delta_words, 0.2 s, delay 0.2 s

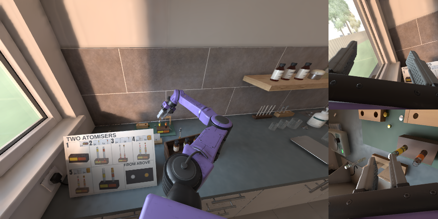R -27 488 657, -59 81 -6, 75 57 32, 24. L -321 55 -150, -29 -23 93, 78 50 37, 94. Base. Head -75 33. Camera 648, 0 54 84, 100 0 0

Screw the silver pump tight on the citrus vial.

R left 2 down 6 tipaway 28 ccw 46 tipright 8 L right 0 tipaway 0 B500500500
